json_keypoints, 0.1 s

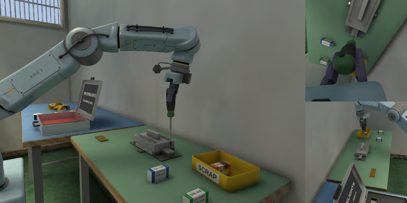R 631 -212 213, -12 17 -98, 84 54 -1, 31. Base. Camera 192 -733 278, 56 82 -12, 83 -56 1
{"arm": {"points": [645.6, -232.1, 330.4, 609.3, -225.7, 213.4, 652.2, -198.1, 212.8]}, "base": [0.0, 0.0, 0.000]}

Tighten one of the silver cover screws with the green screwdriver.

{"arm": {"points": [647.7, -221.6, 330.3, 613.8, -224.8, 213.3, 639.6, -191.3, 212.5]}, "base": [0.1, 0.0, 0.000]}
